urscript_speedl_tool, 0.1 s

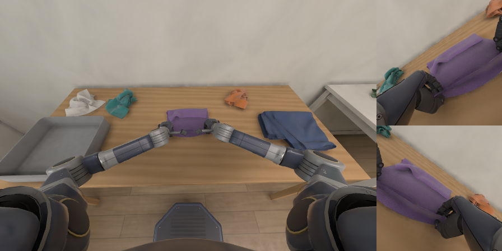R 109 611 437, -10 98 14, -6 -15 99, 3, tips 17 44 121, 21 61 125, 4 63 124, -12 59 122, -28 61 109. L -99 611 419, 8 99 15, 9 15 -98, 7, tips 16 -42 122, 21 -63 126, 4 -64 124, -13 -60 121, -28 -61 109. Base. Head 0 52. Camera 1427, 0 79 62, 100 0 0

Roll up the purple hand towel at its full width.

speedl(in_tool([0.001, 0.001, -0.020, 0.10, -0.03, -0.04]), a=5) # right
rq_move(255) # right
set_thumb([0.000, 0.000, 0.000]) # right
set_index([0.000, 0.000, 0.000]) # right
set_middle([-0.001, -0.010, 0.004]) # right
set_ring([0.000, 0.000, 0.000]) # right
set_little([0.000, 0.000, 0.000]) # right
speedl(in_tool([-0.002, -0.006, -0.020, -0.09, -0.01, -0.01]), a=5) # left
rq_move(255) # left
set_thumb([0.000, 0.000, 0.000]) # left
set_index([0.000, 0.000, 0.000]) # left
set_middle([0.000, 0.000, 0.000]) # left
set_ring([0.000, 0.000, 0.000]) # left
set_little([0.000, 0.000, 0.000]) # left
set_base([0.000, 0.000, 0.00])
set_head([0.00, 0.00])
